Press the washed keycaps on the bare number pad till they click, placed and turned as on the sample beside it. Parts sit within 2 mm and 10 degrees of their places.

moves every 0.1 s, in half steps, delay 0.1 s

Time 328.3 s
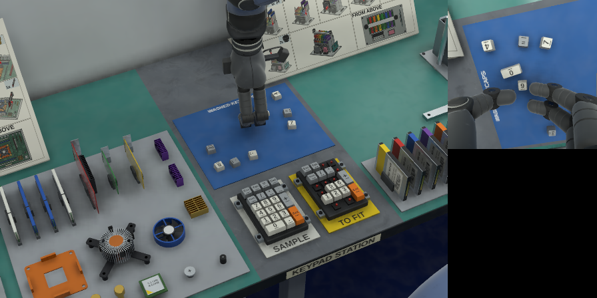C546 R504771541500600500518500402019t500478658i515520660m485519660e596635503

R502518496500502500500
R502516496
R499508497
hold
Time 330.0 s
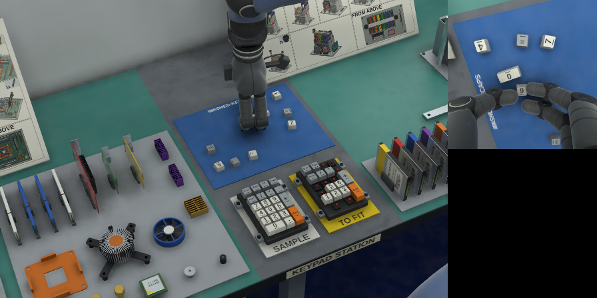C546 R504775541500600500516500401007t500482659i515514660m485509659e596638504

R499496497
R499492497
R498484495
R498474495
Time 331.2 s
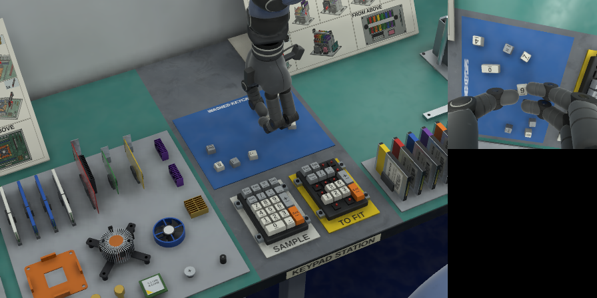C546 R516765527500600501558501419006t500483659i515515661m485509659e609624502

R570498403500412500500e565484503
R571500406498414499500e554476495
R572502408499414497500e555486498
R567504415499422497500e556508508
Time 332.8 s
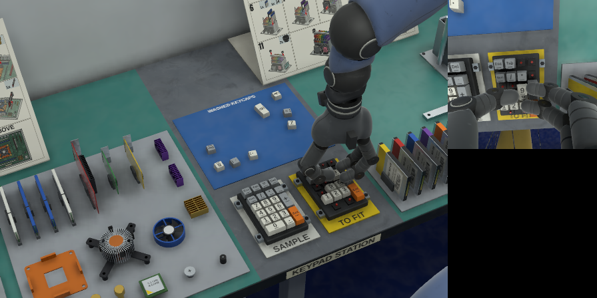C546 R546767491500600500595500530006t500483659i515515661m485509659e632616502

R500508500
R501508498
R502504496
hold
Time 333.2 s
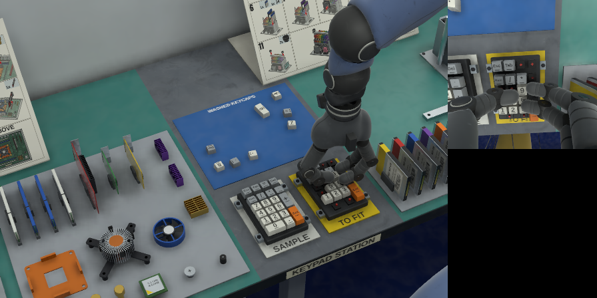C546 R546769491500600500595500531006t500483659i515515661m485509659e632617503

hold
Rt500502499i500497499
R501502498t500500501i500499500
R502500496t500498500i500502500m500502500
R502498496t500497500i500503500m500503500
R499496497t500495500i500505500m500505500
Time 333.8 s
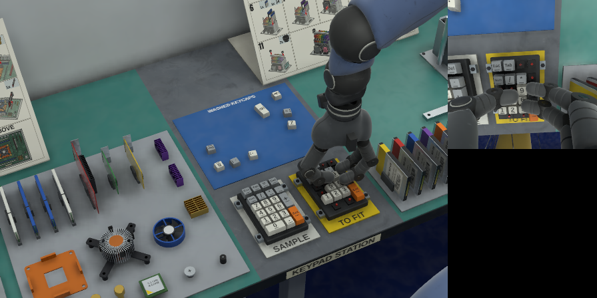C546 R546769491500600500595500531007t500482659i515515661m485509659e632617503

R499494497t500495500i500506500m500508500
R499488497t500498500i500503500m500508501
R499484497
R499488497
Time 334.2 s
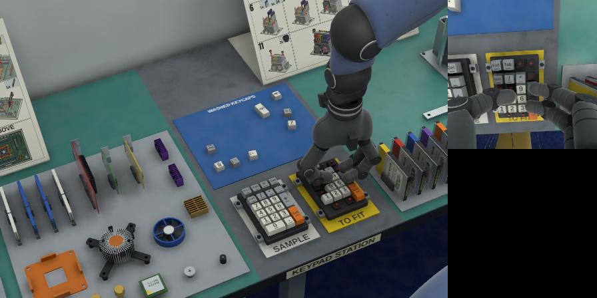C546 R546767491500600500595500531019t500478659i515520660m485518659e633616502

Rt500501500
hold
hold
R511496510504498493500
R522496520504498487500e487502500
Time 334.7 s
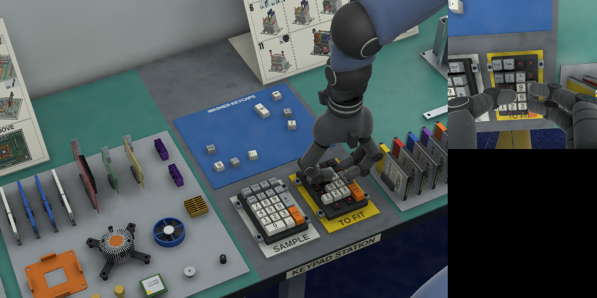C546 R546767491500600500595500531019t500478659i515520660m485519660e633616502

R516500512503500490500e500520509
R505508503e505530513
R500512500e501526512
R499514497
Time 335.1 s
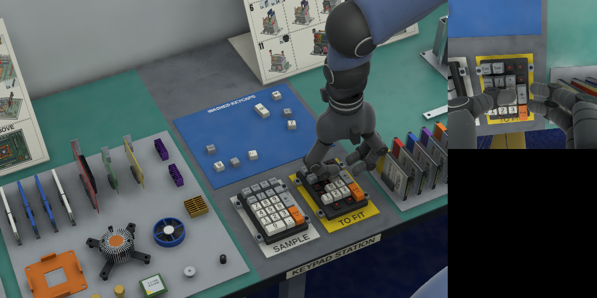C546 R550768495506600502595494531019t500479659i515520660m485519660e632619503

hold
hold
Rt500499501
hold
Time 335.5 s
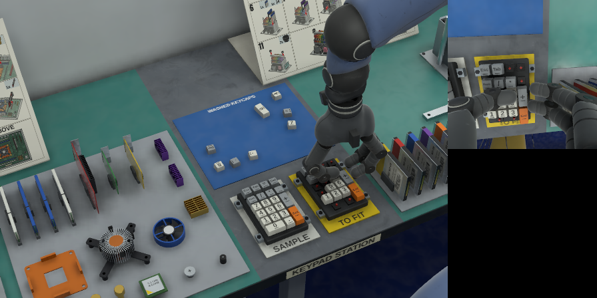C546 R549769495506600502595494531018t500480658i515520660m485519660e632620504

hold
R499492497500500500500t500498501
R497482501501500503500t500498502
R495476511499500506500t500499501
R489476523498500508500
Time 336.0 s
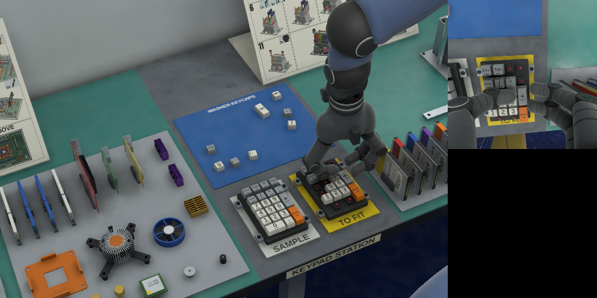C546 R549767495504600502595495531019t500478659i515520660m485519660e633619503

R477488551497502505500t500501499
R466498579498502504500
R456502599e476518508
R452500610e462514506
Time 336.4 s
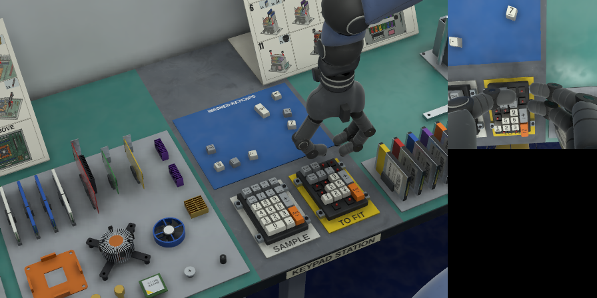C546 R543765509501600500595499530019t500479659i515520660m485519660e636621504

R452502612502502501500e452522507
R450506611e445530508
R447508617e443556516
R447510617502502501500e442568518
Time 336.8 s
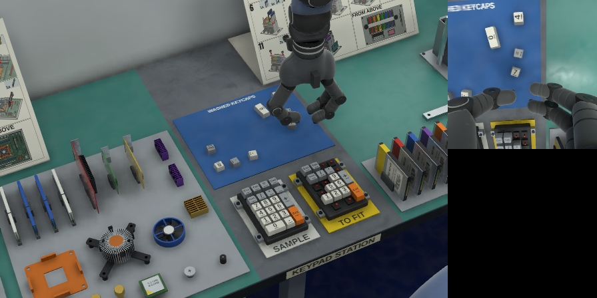C546 R530767538500600499596500530019t500479658i515520660m485519660e622629506

R455518600
R461520583504502500500
R473516556
R482508531
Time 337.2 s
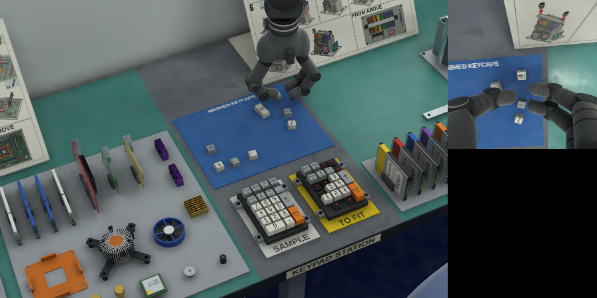C546 R522771557501600499596500528019t500479658i515520660m485519660e609638507

R492504512
hold
hold
hold
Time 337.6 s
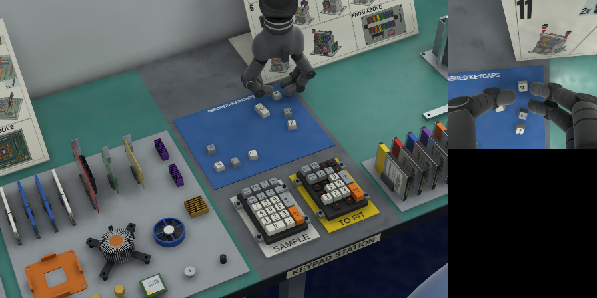C546 R521772559500600500596500528019t500479658i515520660m485519660e607639507

R499502497
R501508498
R501514498
R499514497
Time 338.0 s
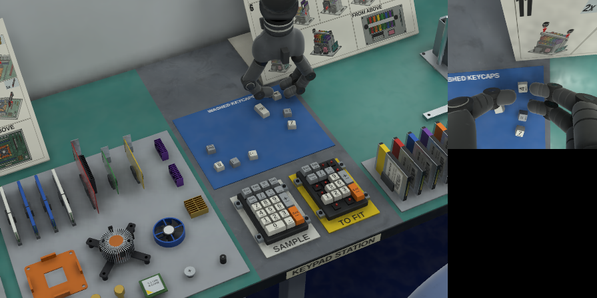C546 R521774559500600500596500528019t500479658i515520660m485519660e607640508

hold
R499500497
hold
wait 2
Re502522505
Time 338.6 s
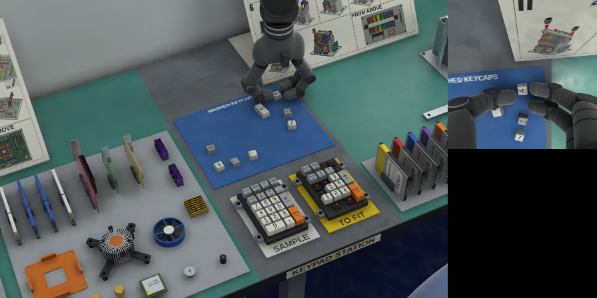C546 R521775559500600500596500528019t500479658i515520660m485519660e607641508

hold
R501498498
hold
hold
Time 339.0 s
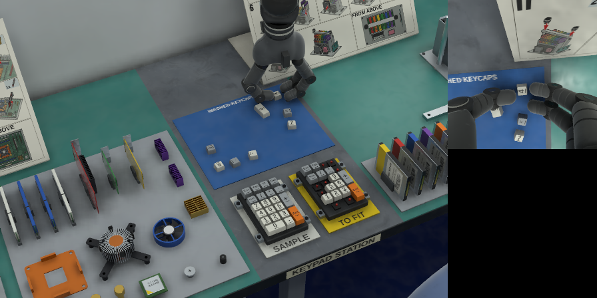C546 R521775559500600500596500528019t500479658i515520660m485519660e608643508

hold
hold
Rt500505500i500494499m500495500
hold
Ri500495500m500495500
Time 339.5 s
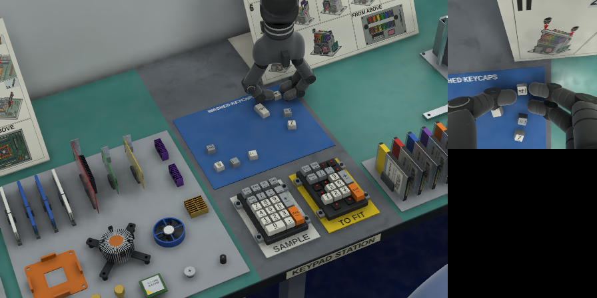C546 R521775559500600500596500528014t500481658i515518660m485517660e608643508

Rt500503500i500495500m500495500
Rt500498500i500501500m500495500
Ri500501500m500495500
Rm500495500
